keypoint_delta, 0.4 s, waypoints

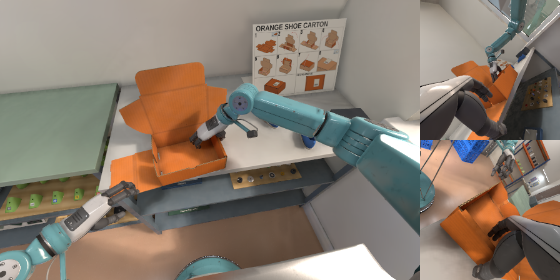R -1 496 379, 3 96 27, -96 10 -27, 68, tips 15 5 124, 21 88 125, 4 89 125. L -228 482 156, 34 81 48, -49 59 -64, 62, tips 15 -8 125, 21 -86 125, 4 -86 125. Base. Head -10 52. Camera 1330, 0 79 62, 100 0 0

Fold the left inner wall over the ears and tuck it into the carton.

R490499506508502481518506480t500500500i500500500m500500500 L514554479462481561484464536i500501500m500500500 B500500500 E501500
